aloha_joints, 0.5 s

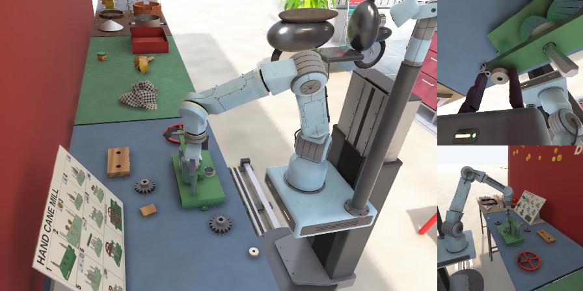R joints -48 29 -56 106 8 70 159, 516 52 969, 0 -1 -100, -31 -95 1, 41. Torso joints 436. Base. Camera 690 933 1650, -23 -79 -57, -97 24 5
[-0.831, 0.506, -0.985, 1.848, 0.138, 1.230, 2.773, 0.57, 0.436, 0.000, 0.000, 0.000]

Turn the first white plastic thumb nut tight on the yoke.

[-0.670, 0.460, -0.754, 1.804, 0.031, 1.183, 2.059, 0.57, 0.436, 0.000, 0.000, 0.000]
